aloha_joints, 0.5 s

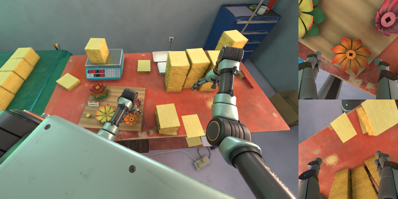R joints 48 -14 62 -10 -110 -83, 627 -119 1064, 0 0 -100, 0 100 0, 126, tips 0 -75 146, 12 74 147, -12 74 147. L joints 0 5 94 0 -100 139, 394 285 848, -10 8 -99, 76 -64 -13, 126, tips 0 74 145, 12 -73 146, -12 -74 146. Torso joints 859. Base. Camera 119 28 1607, 50 21 -84, 38 -92 0
[-0.003, 0.082, 1.645, -0.002, -1.744, 2.433, 1.00, 0.000, 0.074, 0.145, 0.012, -0.073, 0.146, -0.012, -0.074, 0.146, 0.831, -0.240, 1.075, -0.172, -1.916, -1.450, 1.00, 0.000, -0.075, 0.146, 0.012, 0.074, 0.147, -0.012, 0.074, 0.147, 0.859, 0.000, 0.000, 0.000]

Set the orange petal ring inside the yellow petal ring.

[0.000, 0.075, 1.558, -0.010, -1.660, 2.433, 0.89, 0.000, 0.067, 0.146, 0.012, -0.063, 0.147, -0.012, -0.063, 0.147, 0.830, -0.240, 1.076, -0.172, -1.916, -1.451, 1.00, 0.000, -0.075, 0.146, 0.012, 0.074, 0.147, -0.012, 0.074, 0.147, 0.859, 0.000, 0.000, 0.000]
